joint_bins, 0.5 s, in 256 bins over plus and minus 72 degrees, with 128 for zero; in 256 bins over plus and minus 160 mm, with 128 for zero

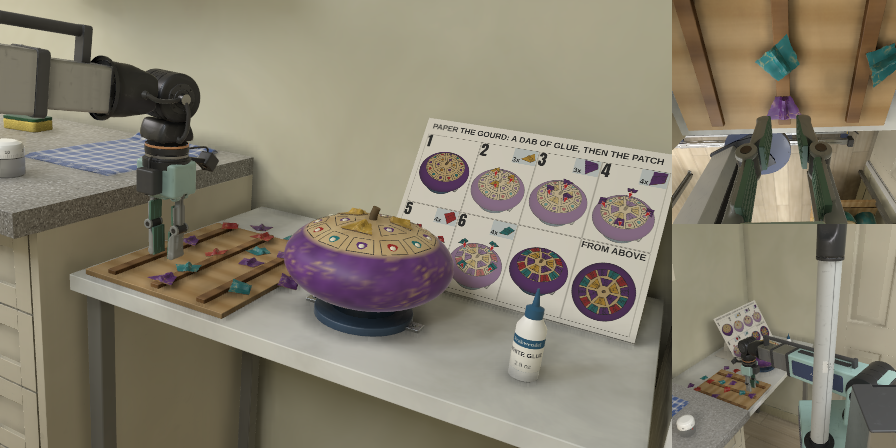R joints -47 84 72 67 0 -84 -15, 457 435 871, 0 1 -100, 88 -47 -1, 24. Torso joints 673. Base. Camera 683 -514 1215, 3 96 -29, 100 -1 8

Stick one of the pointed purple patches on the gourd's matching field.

128 123 130 130 128 133 128 64 128 128 128 128
